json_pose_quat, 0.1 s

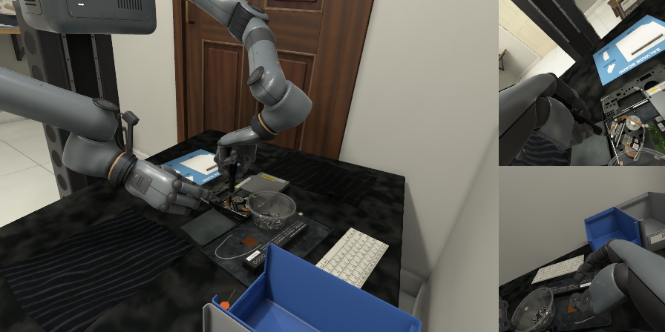R 518 -95 642, 30 81 -50, 94 -35 0, 8, tips 17 29 123, 25 64 125, 6 44 75, -13 40 67. L 487 50 624, -5 -8 -100, 97 22 -7, 7, tips 16 -34 123, 24 -57 124, 6 -59 124, -14 -43 56. Base. Camera 883 -468 960, -50 74 -44, 81 59 7
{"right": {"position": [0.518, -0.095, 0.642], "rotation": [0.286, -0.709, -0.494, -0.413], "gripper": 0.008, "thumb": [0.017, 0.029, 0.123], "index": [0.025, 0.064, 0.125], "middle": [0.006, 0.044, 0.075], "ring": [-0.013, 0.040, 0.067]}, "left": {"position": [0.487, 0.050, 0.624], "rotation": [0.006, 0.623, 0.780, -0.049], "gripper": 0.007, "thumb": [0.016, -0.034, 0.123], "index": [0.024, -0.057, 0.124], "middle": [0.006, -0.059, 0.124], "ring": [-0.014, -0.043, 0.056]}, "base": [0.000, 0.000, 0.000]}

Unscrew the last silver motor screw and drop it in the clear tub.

{"right": {"thumb": [0.016, 0.029, 0.124], "index": [0.025, 0.063, 0.125], "ring": [-0.013, 0.040, 0.066]}, "left": {"position": [0.488, 0.050, 0.624], "rotation": [-0.002, 0.793, 0.607, -0.047], "gripper": 0.000, "thumb": [0.022, -0.069, 0.106], "index": [0.023, -0.039, 0.116], "middle": [0.006, -0.038, 0.112], "ring": [-0.013, -0.042, 0.057]}}
